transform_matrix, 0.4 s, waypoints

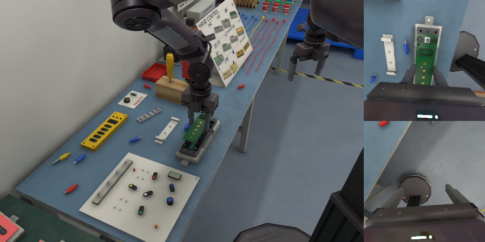R 403 -186 936, 0 0 -100, 0 -100 0, 110. L 361 245 856, 0 0 -100, -70 -71 0, 45. Base. Camera -353 550 1493, 74 -25 -63, -33 -94 -1
right matrix: 1.000 0.000 -0.002 0.403 0.000 -1.000 0.000 -0.186 -0.002 0.000 -1.000 0.936; gripper: 0.110
left matrix: 0.712 -0.702 -0.004 0.361 -0.702 -0.712 0.002 0.245 -0.005 0.001 -1.000 0.856; gripper: 0.045
base: 0.000 0.000 0.000

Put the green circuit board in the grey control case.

left matrix: 0.712 -0.702 -0.002 0.359 -0.702 -0.712 0.001 0.244 -0.002 0.001 -1.000 0.837; gripper: 0.035
